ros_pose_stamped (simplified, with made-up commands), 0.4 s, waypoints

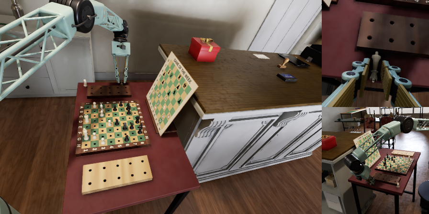R 798 -509 33, -55 1 -84, 1 100 0, 26. Base. Camera -160 -396 662, 69 -33 -65, -27 -94 19
pose: {position: {x: 0.7982, y: -0.5093, z: 0.0328}, orientation: {x: -0.005, y: -0.958, z: -0.001, w: 0.286}}
gripper: {position: 0.0260}
base: {forward: 0.0000, left: 0.0000, turn_left: 0.000}

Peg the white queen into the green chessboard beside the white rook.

pose: {position: {x: 0.7981, y: -0.5093, z: 0.0290}, orientation: {x: -0.004, y: -0.959, z: -0.002, w: 0.283}}
base: {forward: -0.0001, left: 0.0000, turn_left: 0.000}
